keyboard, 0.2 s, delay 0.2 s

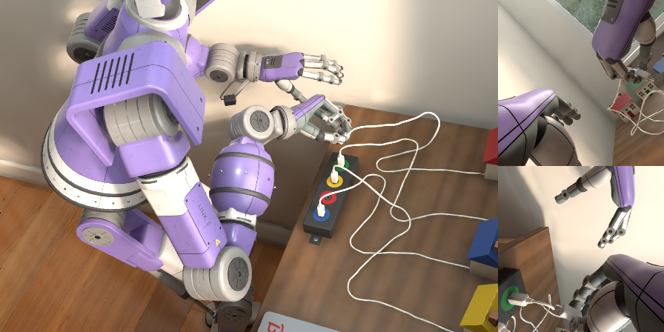R 24 1124 1011, 78 60 -19, 28 -6 96, 6, tips 14 36 124, 25 57 126, 5 56 125, -10 42 56. L -16 1142 1165, 70 71 -1, -69 69 24, 96, tips 15 12 123, 21 -106 124, 4 -107 125, -13 -107 122. Base. Camera 1260, -11 76 64, 99 15 0

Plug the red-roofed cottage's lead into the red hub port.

R> a11 f1 s17 k2 l8 x6
